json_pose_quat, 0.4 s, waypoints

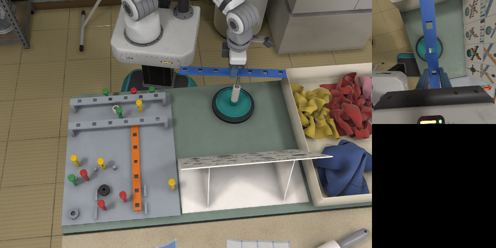R 383 373 244, 1 0 -100, 100 10 1, 26. Camera 1157 313 1208, -50 -6 -87, -13 99 1
{"arm": {"position": [0.383, 0.373, 0.244], "rotation": [0.002, 0.671, 0.741, 0.002], "gripper": 0.026}}

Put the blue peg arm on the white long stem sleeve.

{"arm": {"position": [0.359, 0.399, 0.219], "rotation": [-0.003, 0.627, 0.779, 0.001], "gripper": 0.001}}
